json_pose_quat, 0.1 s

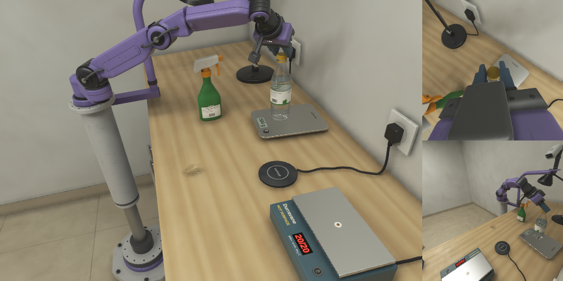R 265 630 1145, -49 49 -72, 71 71 0, 30. Camera 1129 261 1493, -81 12 -58, 21 97 -10
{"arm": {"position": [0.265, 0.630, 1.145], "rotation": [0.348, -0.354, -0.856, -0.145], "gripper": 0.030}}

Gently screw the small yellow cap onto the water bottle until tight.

{"arm": {"position": [0.266, 0.631, 1.138], "rotation": [0.337, -0.408, -0.832, -0.164], "gripper": 0.020}}
